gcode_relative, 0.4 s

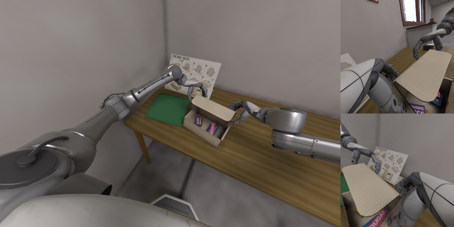R 612 -172 985, 12 45 -89, 98 10 19, 66, tips 12 9 134, 25 92 135, 6 91 135, -12 92 131. L 691 11 984, -24 -39 -89, -58 79 -19, 66, tips 12 -9 133, 25 -92 136, 7 -91 135, -11 -92 131. Base. Head 17 47. Camera 132 22 1440, 65 20 -74, 29 -96 0

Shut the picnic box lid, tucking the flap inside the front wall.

T1 G91 G1 X-21.3 Y6.3 Z-24.2 A-2.8 B-8.6 C-2.4 S64.1
T1 M100 (thumb) -0.5 1.4 -0.2
T2 G91 G1 X-18.5 Y10.6 Z-24.6 A-4.9 B-7.6 C3.1 S64.6
T2 M100 (thumb) 0.1 -0.9 1.0
